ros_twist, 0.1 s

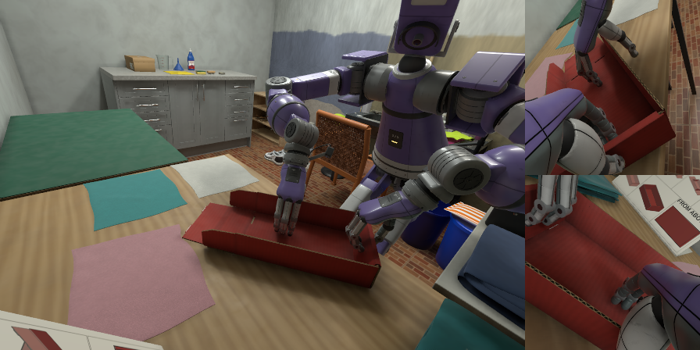R 553 36 18, -2 -3 -100, 76 65 -3, 86, tips 15 -3 124, 21 96 126, 4 98 124, -13 97 122. L 477 213 44, -5 7 -100, -66 75 9, 14, tips 16 -40 124, 21 -68 125, 4 -70 125, -12 -68 121. Base. Camera 936 391 406, -54 -70 -46, -81 58 8

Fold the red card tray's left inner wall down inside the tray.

right_twist: {linear: {x: 0.000, y: 0.000, z: 0.000}, angular: {x: 0.00, y: 0.00, z: 0.00}}
right_gripper: {position: 0.086}
right_thumb: {thumb_x: 0.000, thumb_y: 0.000, thumb_z: 0.000}
right_index: {index_x: 0.000, index_y: 0.000, index_z: 0.000}
right_middle: {middle_x: 0.001, middle_y: -0.011, middle_z: 0.007}
right_ring: {ring_x: 0.000, ring_y: 0.000, ring_z: 0.000}
left_twist: {linear: {x: 0.002, y: 0.004, z: -0.017}, angular: {x: 0.00, y: 0.00, z: 0.00}}
left_gripper: {position: 0.000}
left_thumb: {thumb_x: 0.000, thumb_y: 0.000, thumb_z: 0.000}
left_index: {index_x: 0.000, index_y: 0.000, index_z: 0.000}
left_middle: {middle_x: 0.000, middle_y: 0.000, middle_z: 0.000}
left_ring: {ring_x: 0.000, ring_y: 0.000, ring_z: 0.000}
cmd_vel: {linear: {x: 0.000, y: 0.000}, angular: {z: 0.00}}
